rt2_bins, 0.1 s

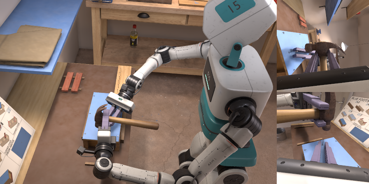R 579 102 951, 46 77 -45, 86 -51 -1, 14. L 567 118 1056, 5 -100 0, 0 0 100, 31. Base. Camera 469 995 1974, -2 -75 -66, -100 -2 6

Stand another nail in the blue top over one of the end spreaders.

0 125 113 130 129 128 128 220 128 128 128 128 128 128 252 128 128 128
